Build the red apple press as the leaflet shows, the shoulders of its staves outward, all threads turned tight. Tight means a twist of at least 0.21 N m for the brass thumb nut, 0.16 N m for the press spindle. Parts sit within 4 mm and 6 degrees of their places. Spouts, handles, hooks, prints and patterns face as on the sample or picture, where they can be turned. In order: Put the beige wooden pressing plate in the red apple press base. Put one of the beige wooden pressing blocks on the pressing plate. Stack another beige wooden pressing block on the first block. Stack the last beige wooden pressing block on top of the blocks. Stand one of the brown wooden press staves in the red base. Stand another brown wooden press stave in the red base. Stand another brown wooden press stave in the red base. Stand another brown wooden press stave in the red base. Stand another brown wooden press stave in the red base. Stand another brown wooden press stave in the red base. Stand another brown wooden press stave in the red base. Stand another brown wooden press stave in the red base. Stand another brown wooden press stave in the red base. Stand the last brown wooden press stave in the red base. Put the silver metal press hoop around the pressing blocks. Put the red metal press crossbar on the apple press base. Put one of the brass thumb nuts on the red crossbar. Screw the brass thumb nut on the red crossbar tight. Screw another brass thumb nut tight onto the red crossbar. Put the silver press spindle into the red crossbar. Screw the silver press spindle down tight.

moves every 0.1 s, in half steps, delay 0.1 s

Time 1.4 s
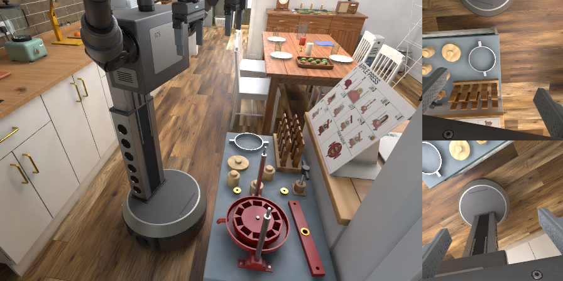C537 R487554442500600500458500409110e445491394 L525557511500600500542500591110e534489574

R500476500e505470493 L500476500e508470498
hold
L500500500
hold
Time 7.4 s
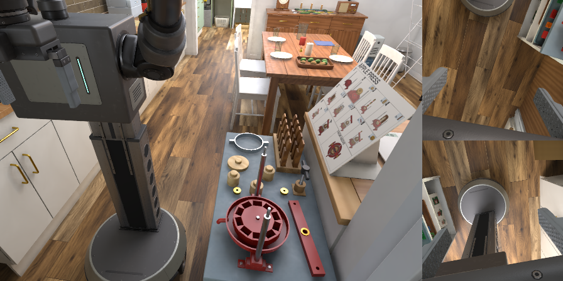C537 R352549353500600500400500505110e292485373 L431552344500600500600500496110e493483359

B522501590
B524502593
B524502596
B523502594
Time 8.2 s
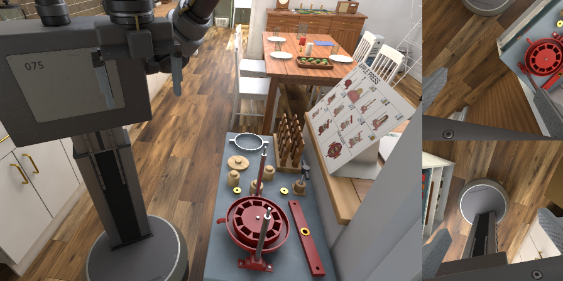C537 R402549322500600500410500456110e340485310 L475552351500600500590500544110e523483394

B522502585
B521502580
B519502575
B518502571
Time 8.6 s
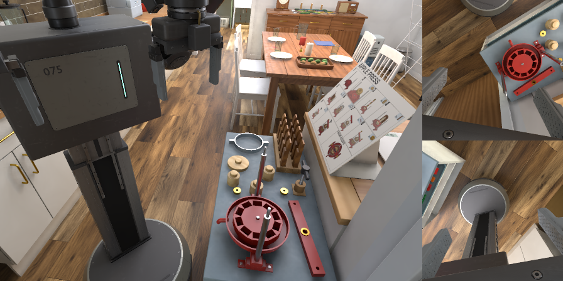C537 R430549316500600500423500436110e372485290 L494552362500600500577500564110e530483414

B517502563
B515501557
R498500499 B513501550
B512501543
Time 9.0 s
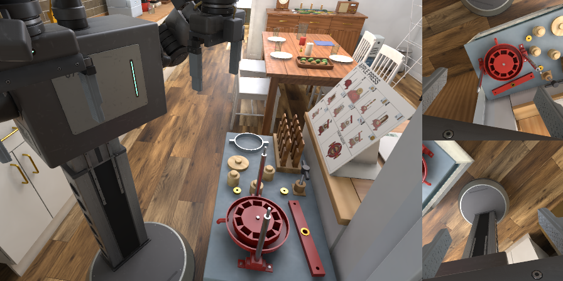C537 R452549317500600500436500423110e400485280 L506552374500600500564500577110e532483432

B510501534
B507501527
R496500499 L498498499 B505501519
B503501511
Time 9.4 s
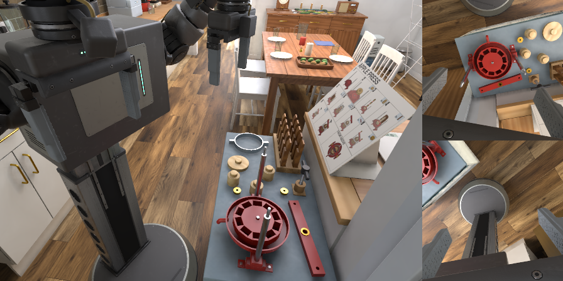C537 R465549318500600500445500417110e417485277 L513552381500600500555500584110e532483442

L497500498
L497500498
hold
hold
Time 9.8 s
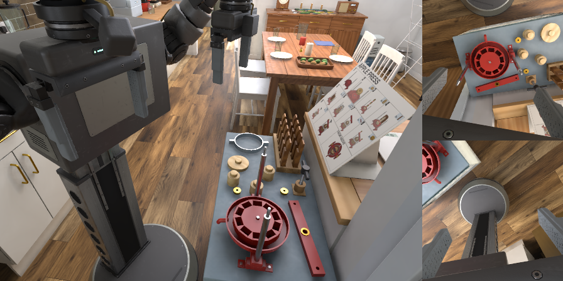C537 R467549319500600500447500415110e420485276 L514552382500600500553500585110e532483443

hold
L512518508500500500460e505502511 B500500500
L523540513500500500460e509506523
L539566524500500500460e515512532
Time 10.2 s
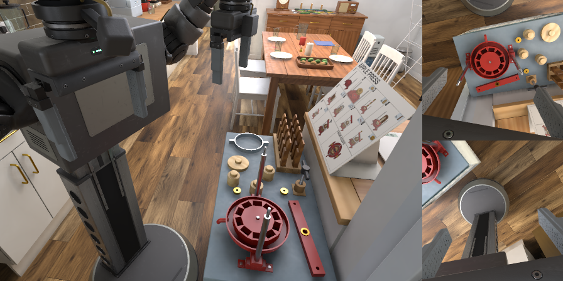C537 R466549319500600500446500416110e420485276 L514553383500600500553500585110e532483444

L552584531500496500460e529528532
L562598537500482500461e549548531
L567604541500464500500
L569604545500444500500
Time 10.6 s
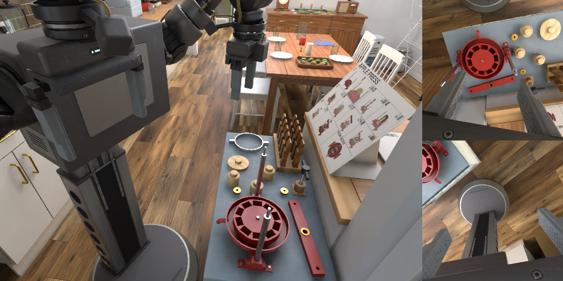C537 R466549319500600500446500416110e420485276 L523568388500600500549500587058e538488449

L567604548498430499500
L560606553498420499500
L554606559500414500500e541574543
L545608565500406500500
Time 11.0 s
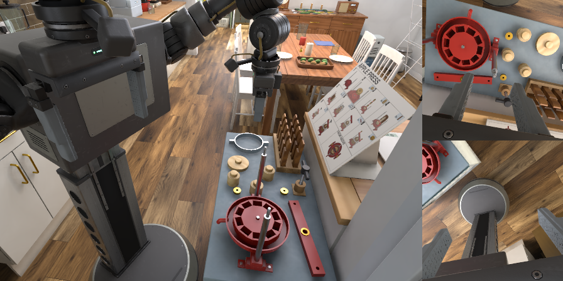C537 R467549319500600500446500416110e420485276 L536590398500600500507500600048e549503456

L533606569500402500500
L518608573500402500500
L509608576501402498500
L500608578501404498500
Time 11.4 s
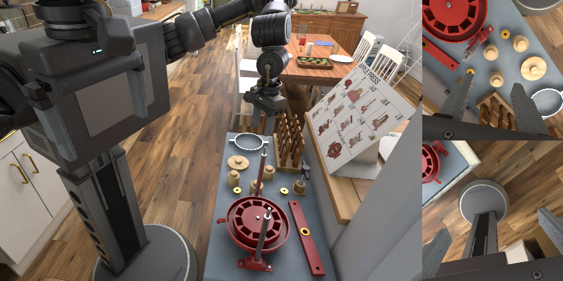C537 R467549319500600500446500416110e420485276 L543611411499600500444500583048e555520467

L494606576500408500500
L489606577500412500500
L486604578500420500500
L482606580501430498500e485590572
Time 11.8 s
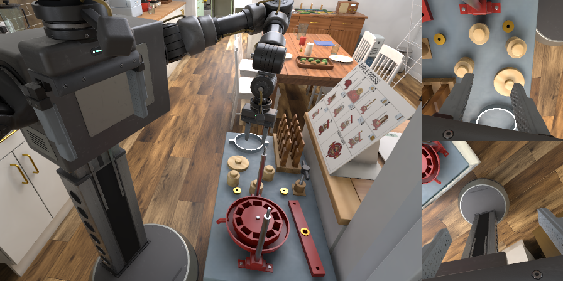C537 R467549319500600500446500416110e420485276 L543633427499600500406499533048e557537479

L481604577499442497500e476590574
L479604577500464500500e464590577
L479602573500484500500e459582574
L482594565500496500500
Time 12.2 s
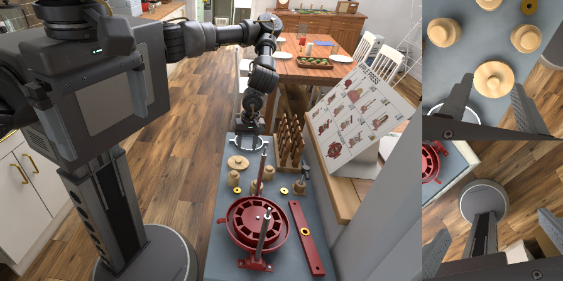C537 R467549319500600500446500416110e420485276 L539654442500600500400500493048e553555493

L486580553
L490562532
L494546515
L498526503
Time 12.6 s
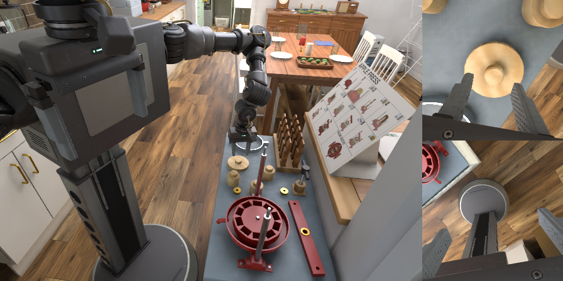C537 R467549319500600500446500416110e420485276 L535671453500600501400500491048e546565502

hold
hold
hold
hold
L498514499
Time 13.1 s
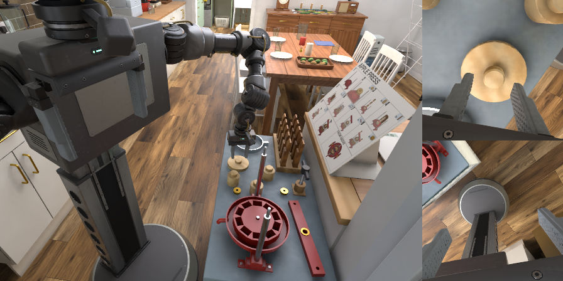C537 R466549319500600500446500416110e420485276 L535674454500600500400500491048e546567502

L498528499
L497536501
L499532502498500499500
L499518502
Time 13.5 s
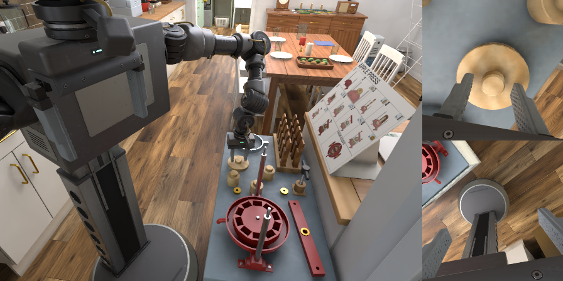C537 R467549319500600500446500416110e420485276 L535680453500600500400500491048e547570500

hold
hold
hold
hold
L501500498500500500460
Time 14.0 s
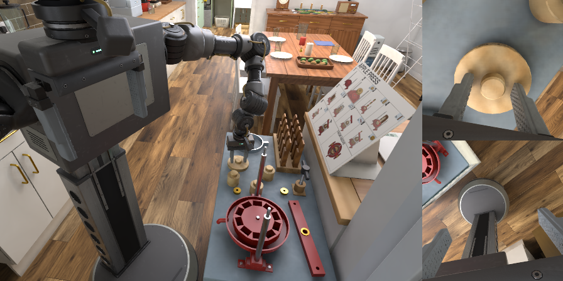C537 R466549319500600500446500416110e420485276 L535681454500600500400500491048e546571500

L500500500500500500460
L500500500500500500460
L500500500500500500469
hold
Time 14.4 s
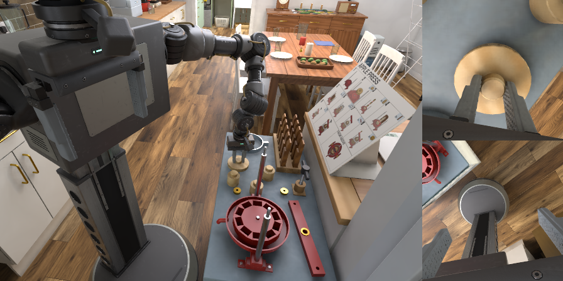C537 R466549319500600500446500416110e420485276 L535681454500600500400500491029e546571500

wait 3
L498478496
L498454489
L498428467e516466480
L497416444
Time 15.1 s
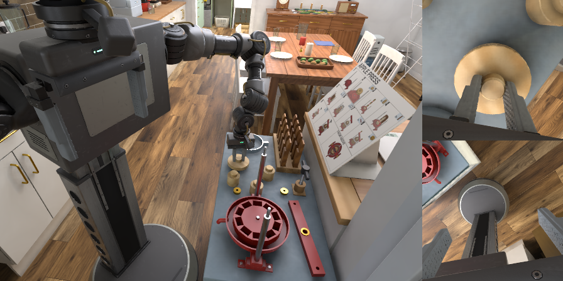C537 R467549319500600500446500416110e420485276 L535677453500600499400500491029e546569501

L493408418
L486414401
L473430387
L462448382
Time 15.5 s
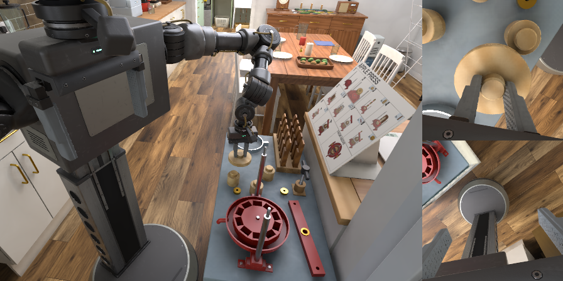C537 R466549319500600500446500416110e420485276 L533660439500600499400500491029e554562488

L451474380e539486318
L448492377
L456508376
L474512371
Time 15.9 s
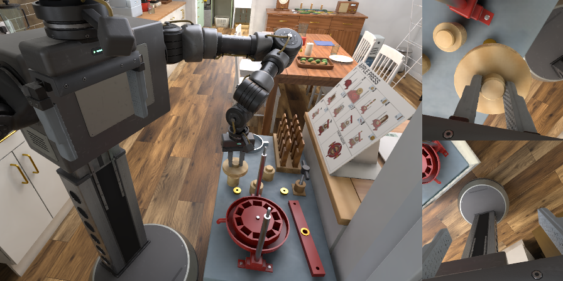C537 R467549319500600500446500416110e420485276 L525654415501600500400501491029e563559454

L507508372
L537498378
L562490385e489476442
L572488394
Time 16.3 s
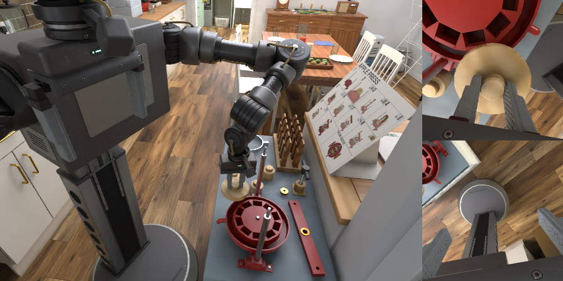C537 R466549319500600500446500416110e420485276 L526655390500600500400500491029e561560430

L570492412
L558498433
L538512458
L521524480
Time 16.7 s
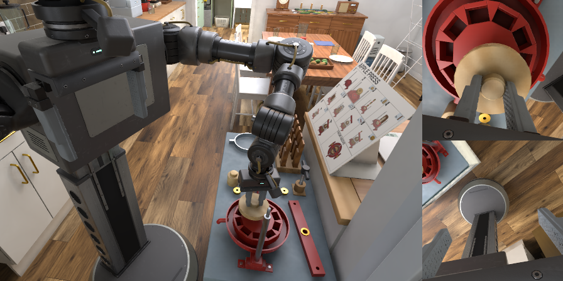C537 R467549319500600500446500416110e420485276 L539654372500600500400500491029e559557421

L508522496
hold
hold
hold
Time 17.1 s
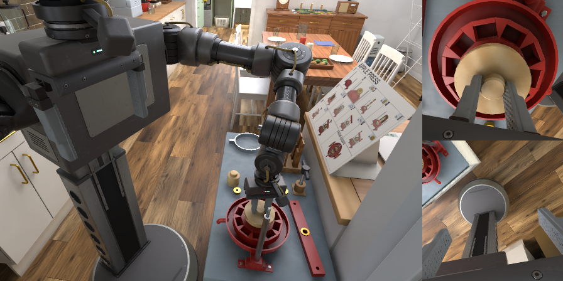C537 R467549319500600500446500416110e420485276 L542657369500600500400500491029e559559420

hold
L499504502
L499508502
L499512502
L500512500
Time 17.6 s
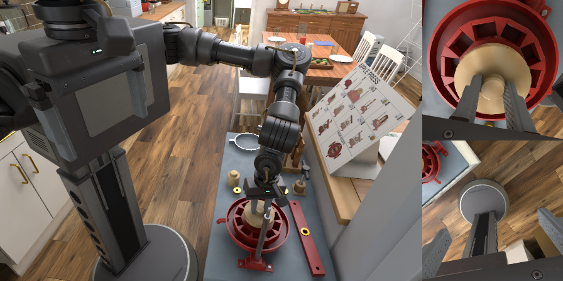C537 R467549319500600500446500416110e420485276 L542658369500600500400500491029e559560420

L500512500
L500512500
L499512502
L499512502
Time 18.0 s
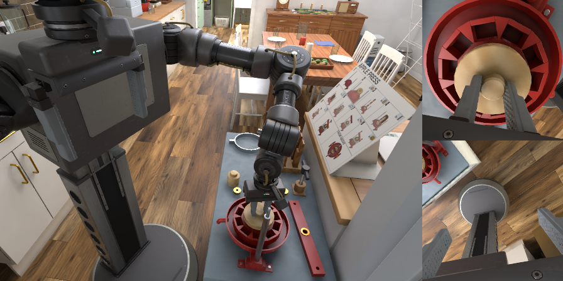C537 R467549319500600500446500416110e420485276 L542661369500600500400500491029e559562419

L500512500
L500510500
L500510500
L500500500
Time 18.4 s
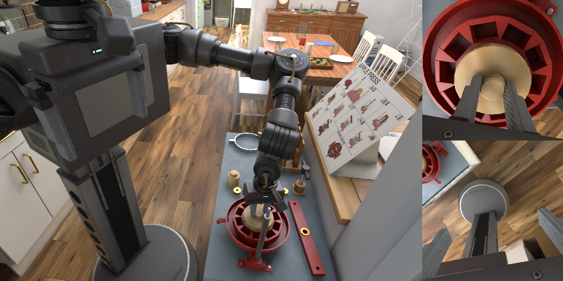C537 R466549319500600500446500416110e420485276 L542663369500600500400500491029e558563419

hold
hold
hold
hold
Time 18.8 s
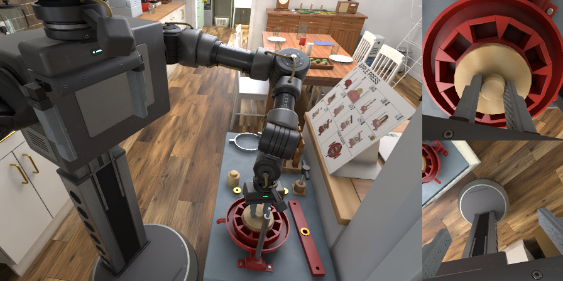C537 R467549319500600500446500416110e420485276 L542663369500600500400500491029e558564419

hold
L498500499500500500512
hold
hold
hold
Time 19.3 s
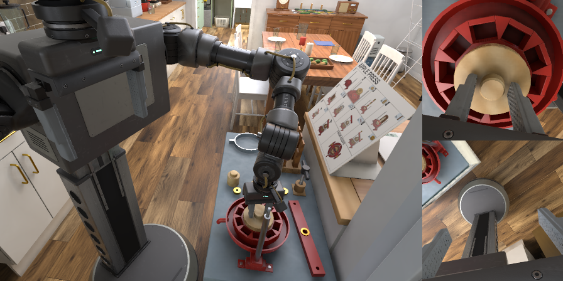C537 R467549319500600500446500416110e420485276 L542663369500600500400500491041e558564419

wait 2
L499478502500500500529
L501454503
L502422501498498499500
L501404503
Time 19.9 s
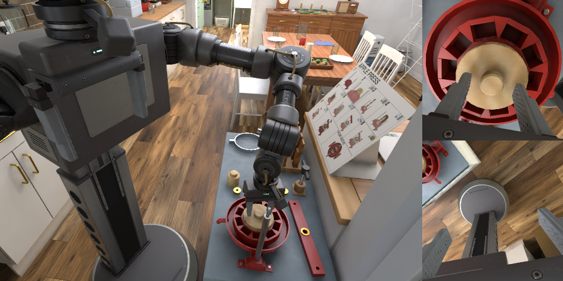C537 R467549319500600500446500416110e420485276 L542659369500600500400500491061e559561420

L502392508497496501500e506420523
L501388516497494501500e500402524
L505390528497492501500e498400538
L508398542498492499500e501412556
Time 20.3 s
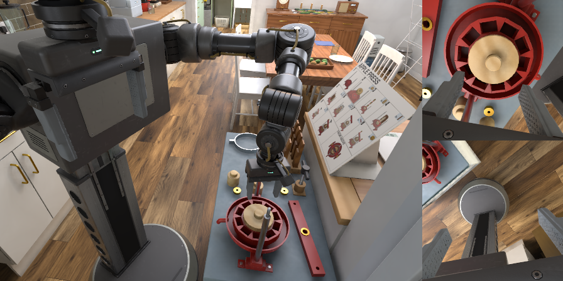C537 R467549319500600500446500416110e420485276 L542639371501600498401501488070e560545425

L512418564498492499500e500422575
L515442585496492499500e500438597
L518470602496490499500e503468613
L519496607496490499500e505500620
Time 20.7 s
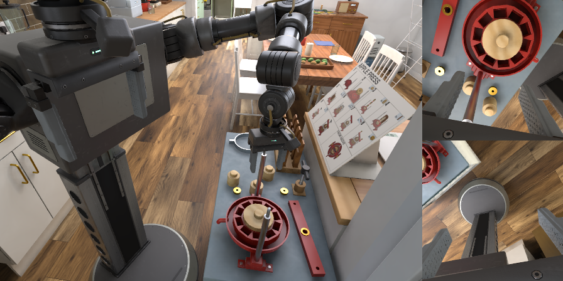C537 R466549319500600500446500416110e420485276 L544622382502600496401501483070e560529439

L519524603497490501500e506524615
L517548592497492501500e503542602
L514576575497492501500e504568580
L510592553496490499500e504580558
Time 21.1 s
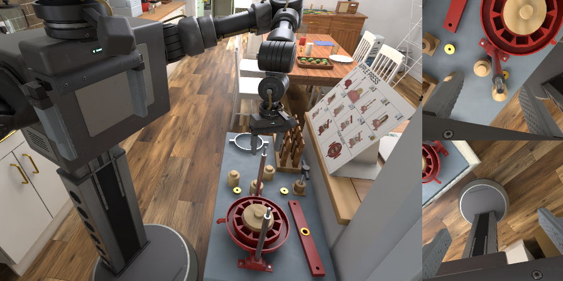C537 R466549319500600500447500416110e420485276 L547625403503600493403501476070e560532462

L507606536496490499500
L504610522497492498500
L503614514497492498500
L502614508497492498500
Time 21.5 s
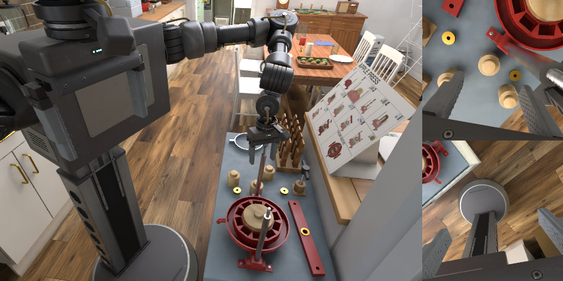C537 R467549319500600500446500416110e420485277 L549645411503599490404500471070e561549470

L501602506497494501500e498566499
L501590503497496501500
L502570501
L500554500498498499500
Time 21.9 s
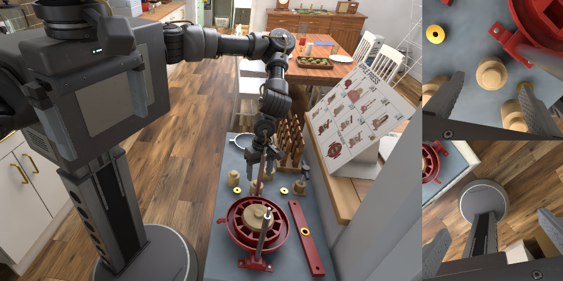C537 R467549319500600500446500416110e420485276 L549665412504599489406500467070e561563470

L499526497
hold
L500500500
hold
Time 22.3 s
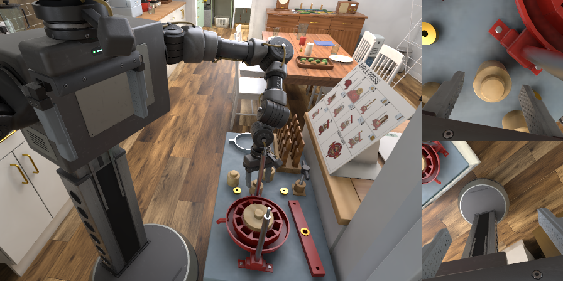C537 R467549319500600500446500416110e420485276 L549673412504599488406500466070e560568469

hold
L500512500
L497524501
L497536501
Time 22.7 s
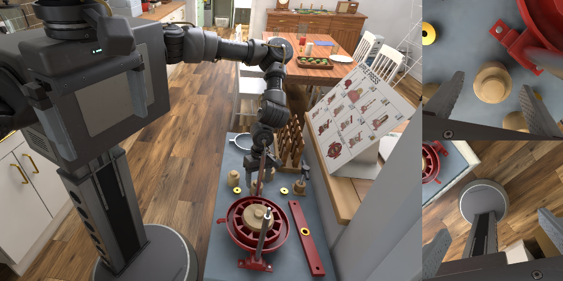C537 R466549319500600500446500416110e420485276 L549674412504599488406500466070e560568469

L500540500
L500536500
L500526500
L500514500
